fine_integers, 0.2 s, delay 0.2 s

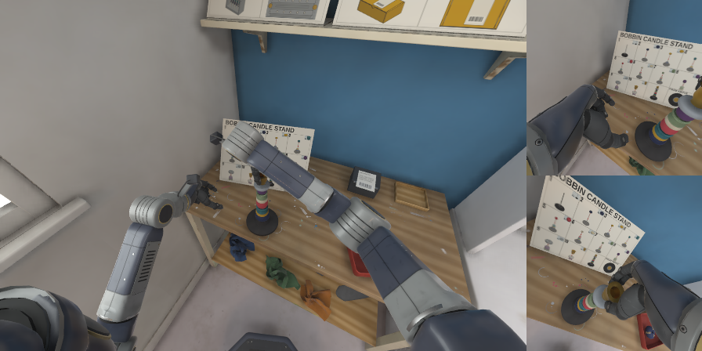R 555 54 265, 0 1 -100, 92 -39 -1, 28, tips 14 24 124, 23 68 125, 6 68 125, -10 42 57, -22 41 51. L 511 206 196, 30 -56 -77, -88 -48 0, 43, tips 16 -7 125, 15 -87 126, 6 -44 74, -10 -40 66, -21 -38 59. Base. Camera 114 8 706, 71 7 -70, 10 -100 0
55495,5420,26485,-26069,-17340,-89,2849,1381,2426,12427,2324,6800,12517,559,6750,12492,-1031,4164,5669,-2173,4121,5116,51058,20555,19617,22907,-13603,8286,4315,1559,-705,12452,1525,-8668,12561,643,-4372,7379,-977,-3985,6605,-2111,-3848,5917,0,0,0

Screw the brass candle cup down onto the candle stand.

55514,5516,26495,-27907,-14469,-37,3274,1375,2152,12412,2318,7078,12512,554,6989,12501,-1054,4179,5660,-2134,4122,5099,51107,20633,19574,22897,-13597,8285,4335,1554,-717,12454,1530,-8723,12562,644,-4373,7391,-983,-3977,6609,-2080,-3852,5917,-5,17,-1
